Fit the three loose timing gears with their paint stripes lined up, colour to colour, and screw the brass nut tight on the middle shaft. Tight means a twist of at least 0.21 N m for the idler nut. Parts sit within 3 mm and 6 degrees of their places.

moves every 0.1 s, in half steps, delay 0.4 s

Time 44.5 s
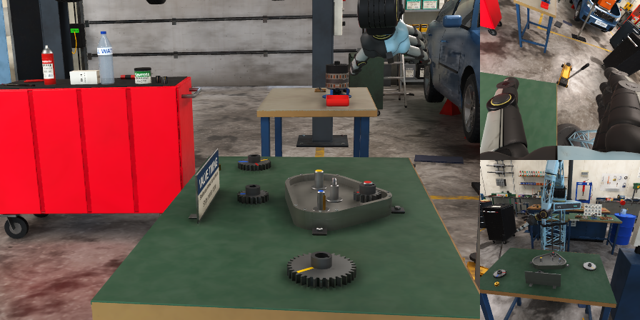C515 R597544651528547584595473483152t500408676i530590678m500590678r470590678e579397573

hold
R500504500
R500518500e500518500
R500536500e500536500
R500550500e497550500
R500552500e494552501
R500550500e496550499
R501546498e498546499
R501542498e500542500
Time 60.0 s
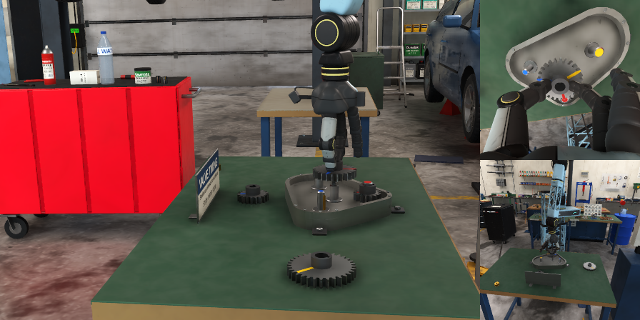C515 R552592577500600500539500592028t500474675i530599675m500525678r470599675e583411563

R500522500
R503520500
R502518501
R500518500
R500516500
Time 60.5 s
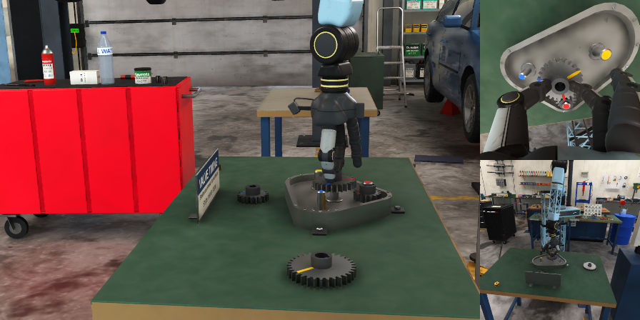C515 R552599577501600500539500592028t500474675i530599675m500525678r470599675e578418564

R500510500
R500504500
R500498500
hold
hold
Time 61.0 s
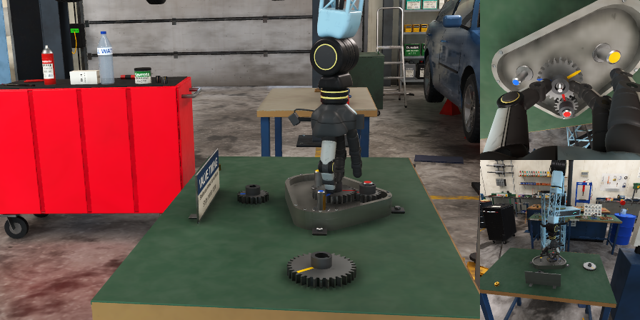C515 R552604577501600500538500592028t500474675i530599675m500525678r470599675e575422566

R500504500t500514495m500476491
Rt500499500m500499500
Rm500500501
R500502500m500501500
R500500500t500499500
R500494500m500501500
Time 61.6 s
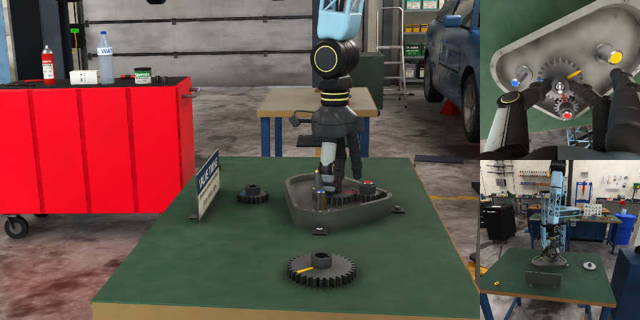C515 R552605577500600500538500592029t500473675i530599675m500525678r470599675e575422567

R502474501t500495500i500502499m500504500r500502499
R501450498t500491500i500513492m500509499r500513492
R502432491500502503500t500488500i500519488m500511500r500519488
R500430477500508507500t500492500i500518487m500508500r500518487
R494446452497520518500i500511491r500511491
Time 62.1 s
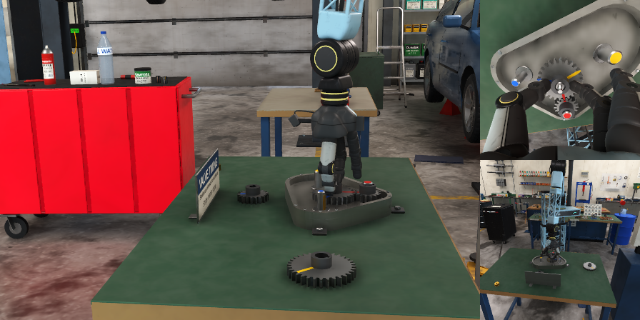C515 R552604577500600500539500592034t500471676i530599675m500528678r470599675e576421566

R489466426495530526500i500507494m500501500r500507494
R486482409491538531500i500505496r500505496e522480557
R484488399489542531500e507500573
R481492390484546528500i500501499r500501499e492516567
R478496380479548521500e479528544
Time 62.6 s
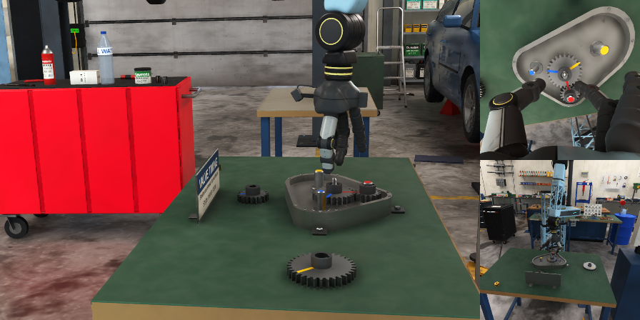C515 R552590572494600500544503590055t500460676i530619661m500538678r470619661e585409563

R476502371476550512500e471536515
R474506369473550502500i500503497r500503497e468538493
R474510382475546496500e472530464
R480512401484538491500e481518433
R483512414490532487500e492508408
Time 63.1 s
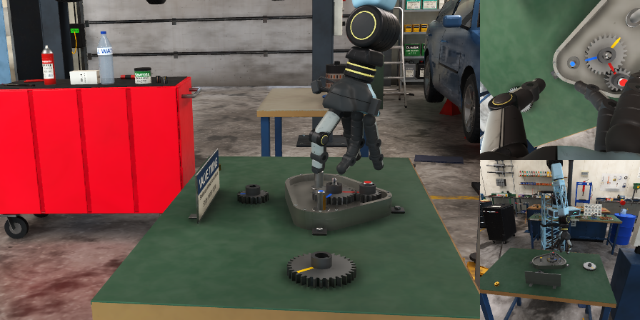C515 R547587546470595497571524566056t500460676i530623659m500539678r470623659e586409574

R486510429493528487500
R491508453496520489500
R493504470499512492500
R493502477499508492500e508500450
R491504476499508492500e497508478
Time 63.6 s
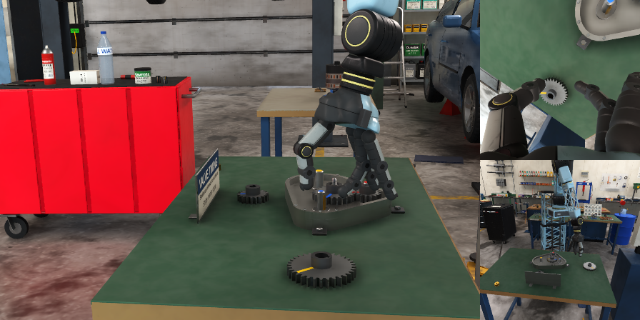C515 R541589518472596493591528529056t500460676i530622659m500539678r470622659e580415561

R493506477502510491500e486518509
R495506476502510491500e478524529
R495504476502510491500
R494504478499510492500
R495506476499510492500
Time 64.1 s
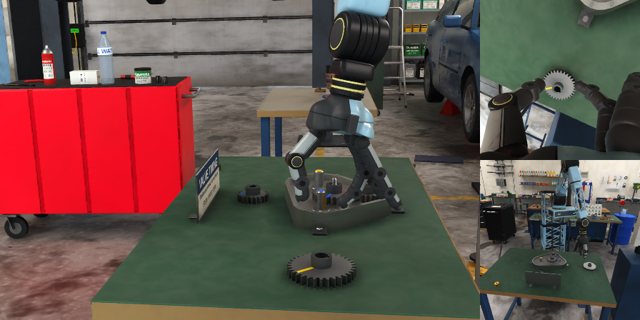C515 R539591509480598494596521517056t500460676i530622659m500539678r470622659e581415545

R493510472500510490500
R488524456503518482500
R487538445506524479500
R490548457505518484500
R497544478500508493500
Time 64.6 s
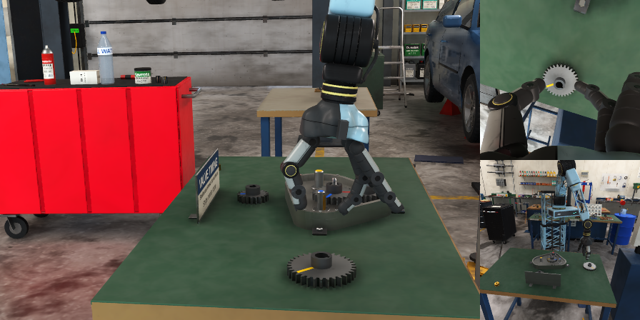C515 R538592503487599496599513508056t500460676i530622659m500539678r470622659e576421552

R501530496
R500516500
R499508502500500500500
R500504500
hold
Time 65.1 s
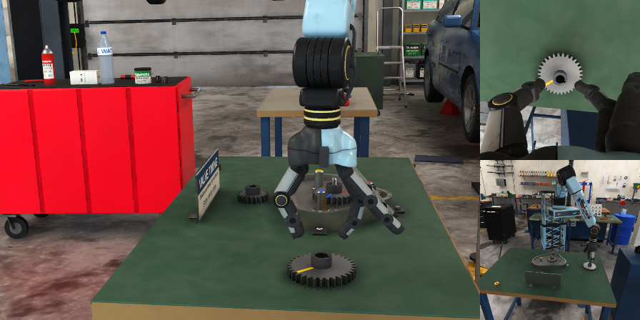C515 R536602493500600500600500494056t500460676i530622659m500539678r470622659e566438552

hold
hold
R499512494t500502500i500503497m500498500r500503497
R499526492500498500500t500505500m500495500
R499534492
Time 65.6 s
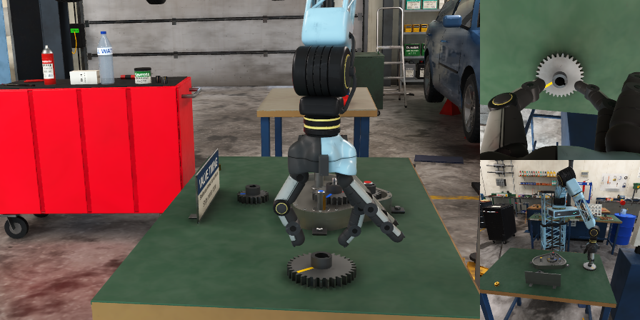C515 R536604493500600500600500494056t500460676i530622659m500539678r470622659e566439552

R501532496t500505500i500503497m500495500r500503497
R500524500t500502500i500503497m500496500r500503497
R500518500t500510498i500500499m500484496r500500499
R500510500t500502500i500504497m500499500r500504497
Ri500503497r500503497
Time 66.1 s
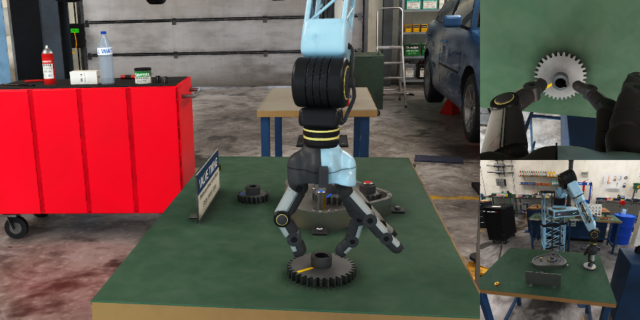C515 R535609492500600500600500495047t500464676i530621660m500534678r470621660e564444550

Ri500503497m500505502r500503497
Rt500498501i500505496r500505496
Rt500500501m500500501
Rt500504500m500496500
R500500500t500508500m500492500
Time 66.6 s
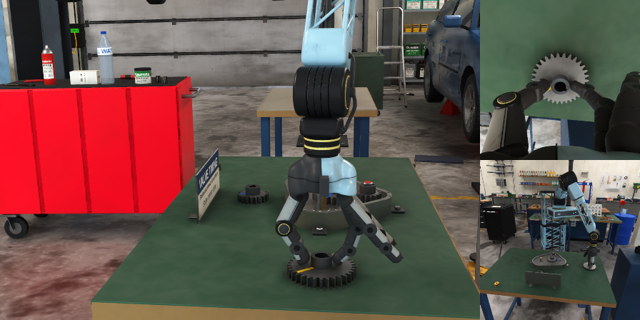C515 R535612492500600500600500495038t500468675i530619662m500529677r470619662e564445549

Rt500511500m500489500
Rt500512500m500501500
Rt500505498i500501499m500491497r500501499
Rt500514494i500498501m500473489r500498501
Rt500523489i500495504m500457479r500495504
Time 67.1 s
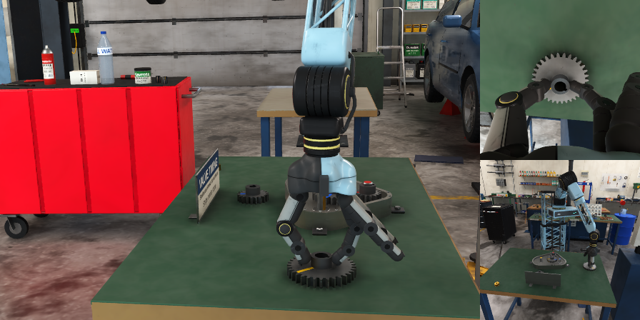C515 R535611492500600500600500495031t500472676i530623659m500526679r470623659e564445549

Rt500527487i500493506m500455477r500493506
Rt500528487i500494504r500494504
Ri500495503r500495503
R502498501i500495503r500495503
R502496501i500492505m500455477r500492505
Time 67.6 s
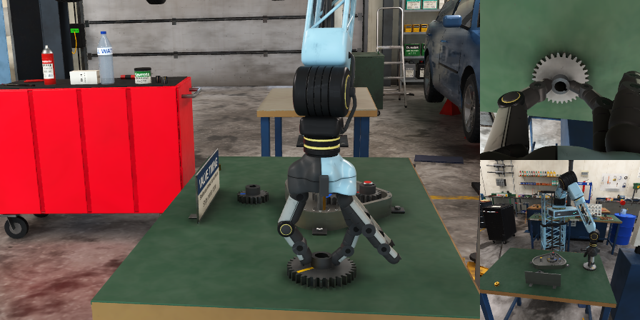C515 R535611492500600500600500495028t500474676i530616665m500525678r470616665e564445549

R500494500i500492505r500492505
R500492500
R500488500i500496502r500496502
R500480500
R500466500i500497501r500497501
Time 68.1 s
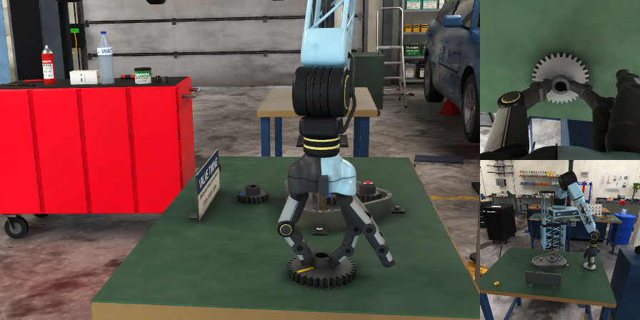C515 R535611492500600500600500495028t500474675i530605672m500525678r470605672e564445549

R500452500i500497501r500497501
R501438498i500496501r500496501
R501436498i500496502r500496502
R502440504500498500500
R501444506
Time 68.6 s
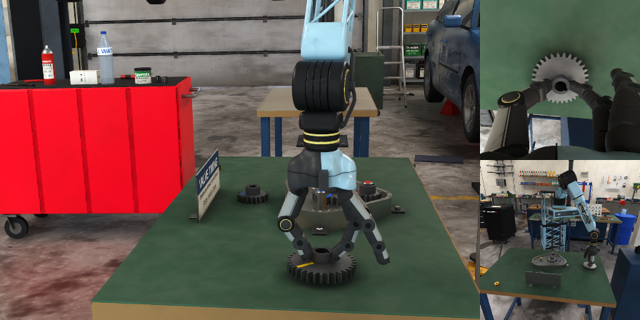C515 R535607492500600500600500495028t500475675i530599675m500525678r470599675e565442550

R503448512500496500500
R503450522500494500500
R505456539500488500500
R506460558500482500500
R509474587501472498500
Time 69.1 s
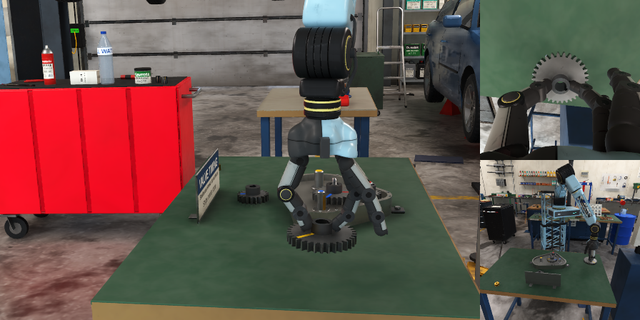C515 R535594493500600500600500497028t500474675i530595676m500525678r470595676e569432555

R510484609501466498500
R512492623500462500500
R514492627500460500500
R513492628501458498500
R513492628501460498500
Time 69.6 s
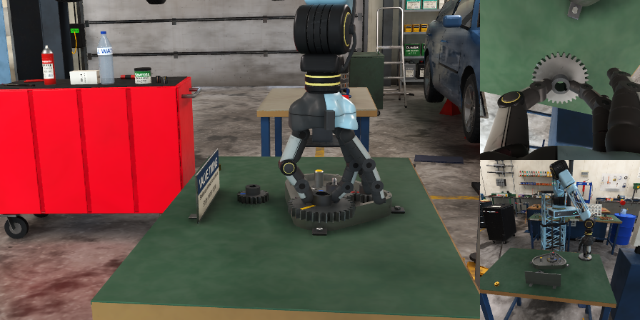C515 R537587510500600500599500516028t500474675i530595677m500525678r470595677e573426571

R513494628501460498500
R514492627500460500500
R515492625500460500500
R512492625501460498500
R514492627501460498500
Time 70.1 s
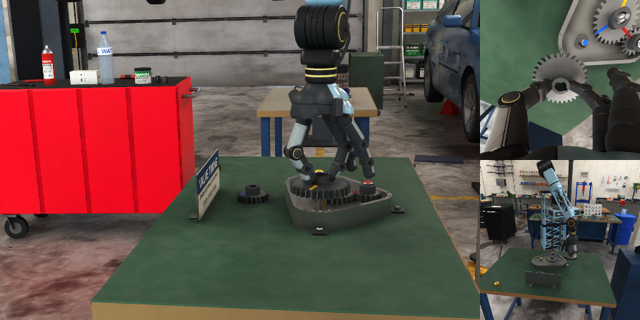C515 R540587543500600500586500550028t500474675i530595677m500525678r470595677e580423596

R512492625501460498500
R514492627500460500500
R512492623500460500500
R511492607500464500500
R508494584500472500500
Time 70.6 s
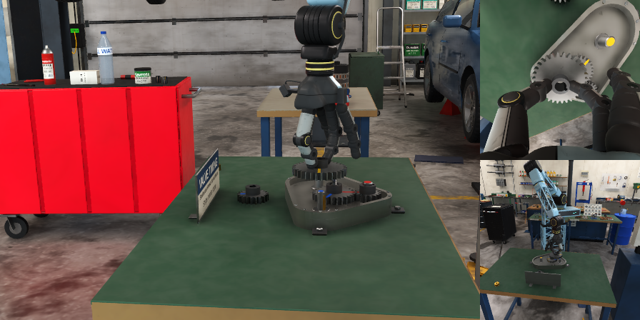C515 R543587572500600500566500575028t500475675i530595677m500525678r470595677e590424617

R507502556500482500500
R504508531501490498500
R502510514
R500504503502498501500
R501500498
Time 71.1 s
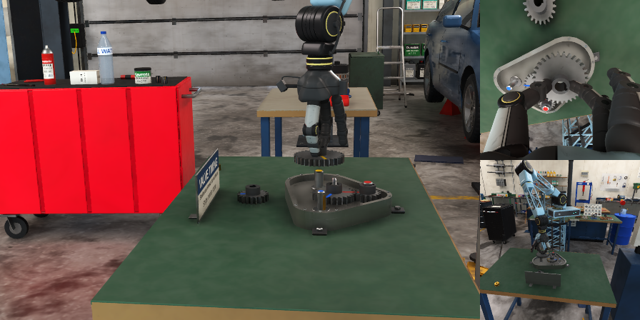C515 R546588600500600499539501592028t500475675i530595677m500525678r470595677e605427640

hold
R501494498
R500494500
hold
hold
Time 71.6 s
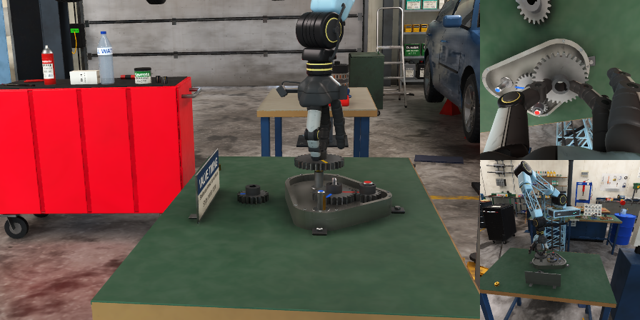C515 R546591602500600500537500593028t500475675i530595677m500525678r470595677e605429640

hold
hold
hold
R501490498
hold
